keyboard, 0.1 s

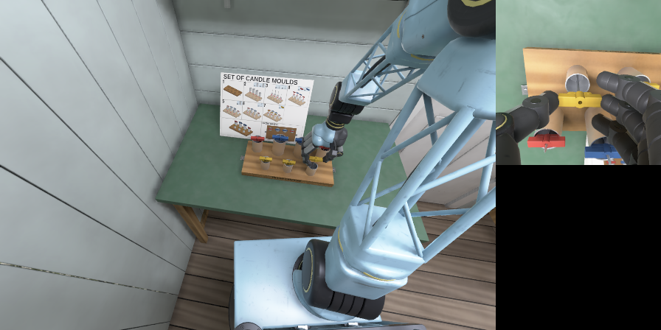R 277 636 491, -3 100 1, -99 -3 16, 49, tips 0 -35 175, 30 30 177, 0 37 179, -30 30 178. Base. Camera 746, 0 82 58, 100 0 0

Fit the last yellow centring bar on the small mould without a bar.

> f4 x15
